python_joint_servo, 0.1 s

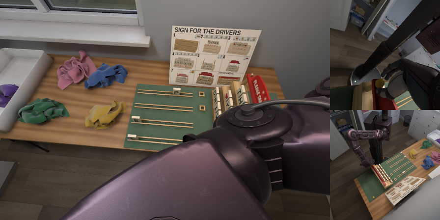R joints 46 138 -106 121 131 -64 -151, -2 -398 218, 0 -1 -100, -23 97 -1, 27, tips 12 19 104, 20 59 105, 5 59 105, -8 34 55, -18 33 50. Torso joints 735. Base. Head -32 64. Camera 101 -36 655, 37 -23 -90, -53 -85 0
arm.servo_j([0.802, 2.414, -1.854, 2.116, 2.279, -1.120, -2.643])
arm.gripper.move(0.027)
arm.move_thumb(0.012, 0.019, 0.104)
arm.move_index(0.020, 0.059, 0.105)
arm.move_middle(0.005, 0.059, 0.105)
arm.move_ring(-0.008, 0.034, 0.055)
arm.move_little(-0.018, 0.033, 0.050)
torso.move(0.735)
base.move(0.000, 0.000, 0.000)
head.move(-0.559, 1.116)

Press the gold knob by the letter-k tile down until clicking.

arm.servo_j([0.793, 2.441, -1.828, 2.133, 2.288, -1.141, -2.640])
arm.move_little(-0.017, 0.033, 0.049)
